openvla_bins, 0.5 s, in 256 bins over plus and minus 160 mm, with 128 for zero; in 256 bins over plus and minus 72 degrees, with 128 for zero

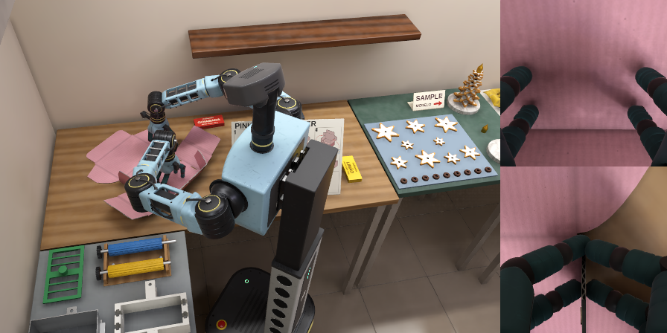R -375 -100 1861, -9 64 76, 57 -60 57, 0, tips 19 -2 127, 19 9 118, -19 8 118, -19 -8 119. L -310 55 1747, -3 68 74, 57 -59 57, 81, tips 19 49 131, 19 -49 131, -19 -48 131, -19 48 131. Base. Camera 1351, 3 -68 -73

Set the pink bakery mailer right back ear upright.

135 127 120 130 125 131 0 128 128 128 128 125 131 128 126 131 128 130 131 128 138 137 128 128 128 185 128 128 128 128 128 128 128 128 128 128 128 128 128 128 128
